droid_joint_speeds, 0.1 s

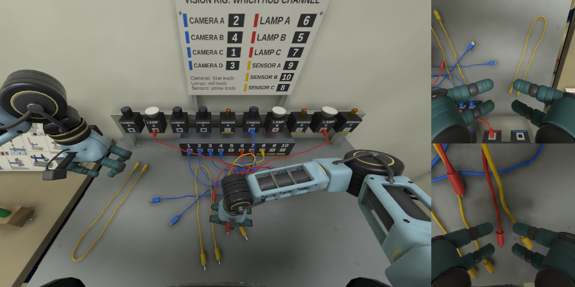R joints 73 31 -100 128 -114 85 16, 285 -49 23, 1 0 -100, -10 -99 0, 24, tips 19 -20 109, 19 20 109, -19 21 109, -19 -21 109. L joints 86 80 -66 131 -77 106 142, 346 288 236, -1 0 -100, 0 100 0, 25, tips 19 21 109, 19 -21 109, -19 -21 109, -19 21 109. Torso joints 734. Base. Head 0 47. Camera 133 2 574, 68 0 -73, 0 -100 0

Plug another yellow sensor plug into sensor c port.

[0.17, 0.30, -0.12, 0.28, -0.03, -0.08, -1.07, 0.78, 0.000, 0.000, 0.000, 0.000, 0.000, 0.000, 0.000, 0.000, 0.000, 0.000, 0.000, 0.000, 0.00, 0.00, 0.00, 0.00, 0.00, 0.00, 0.00, 0.77, 0.000, 0.000, 0.000, 0.000, 0.000, 0.000, 0.000, 0.000, 0.000, 0.000, 0.000, 0.000, 0.000, 0.000, 0.000, 0.00, 0.00, 0.00]
